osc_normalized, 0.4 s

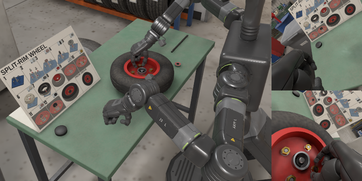R 477 -39 82, 0 0 -100, 82 57 0, 13, tips 10 25 125, 16 63 125, 6 44 74, -10 40 66, -21 39 60. L 373 420 169, 0 0 -100, -100 0 0, 9, tips 18 -30 106, 18 -65 108, 6 -43 74, -10 -40 66, -22 -39 59. Base. Camera 41 1039 940, 29 -69 -66, -92 -39 0

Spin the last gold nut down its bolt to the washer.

[-0.030, -0.119, -0.001, 0.000, 0.000, 0.000, 0.85, 0.001, 0.000, 0.000, 0.000, 0.000, 0.000, 0.000, 0.000, 0.000, 0.000, 0.000, 0.000, 0.000, 0.000, 0.000, -0.002, 0.007, -0.002, 0.000, 0.000, 0.000, 0.80, 0.000, 0.000, 0.000, 0.000, 0.000, 0.000, 0.000, 0.000, 0.000, 0.000, 0.000, 0.000, 0.000, 0.000, 0.000, 0.000, 0.000, 0.001]
